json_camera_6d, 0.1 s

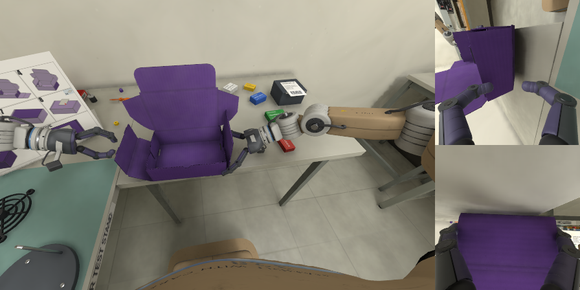R 12 25 555, -88 36 33, 8 77 -63, 126, tips 0 -86 138, 0 83 139. L -317 5 494, 83 12 55, -51 58 64, 46, tips 0 31 130, 0 -31 131. Base. Head -9 50. Camera 1273, 0 -63 -77
{"right": {"position": [0.012, 0.025, 0.555], "rotation": [0.477, 0.525, 0.705, 0.079, 0.773, -0.629], "gripper": 0.126, "thumb": [0.000, -0.086, 0.138], "index": [0.000, 0.083, 0.139]}, "left": {"position": [-0.317, 0.005, 0.494], "rotation": [0.237, 0.807, -0.540, -0.507, 0.578, 0.640], "gripper": 0.046, "thumb": [0.000, 0.031, 0.130], "index": [0.000, -0.031, 0.131]}, "base": [0.000, 0.000, 0.000], "head": [-0.150, 0.881]}

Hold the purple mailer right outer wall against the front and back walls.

{"right": {"position": [0.014, 0.025, 0.554], "rotation": [0.477, 0.526, 0.704, 0.078, 0.773, -0.630], "gripper": 0.126, "thumb": [0.000, -0.065, 0.146], "index": [0.000, 0.049, 0.149]}, "left": {"position": [-0.316, 0.004, 0.494], "rotation": [0.237, 0.807, -0.541, -0.507, 0.578, 0.640], "gripper": 0.046, "thumb": [0.000, 0.031, 0.130], "index": [0.000, -0.031, 0.131]}, "base": [0.000, 0.000, 0.000], "head": [-0.148, 0.880]}
